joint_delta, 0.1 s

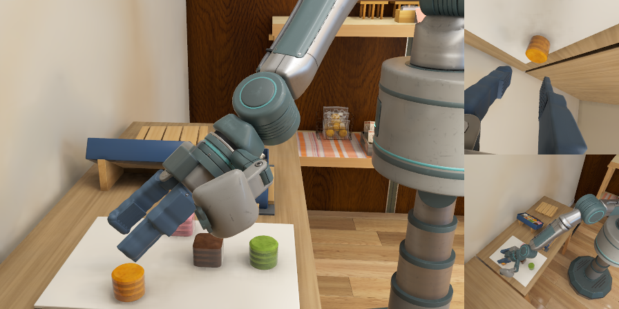R joints -73 72 60 85 -18 -71, 366 824 93, 50 60 -62, -77 64 -1, 53. Torso joints 307. Base. Camera 39 1263 416, 37 -86 -35, -92 -39 0

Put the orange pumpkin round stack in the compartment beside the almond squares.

R501521469522507475500 B500500500
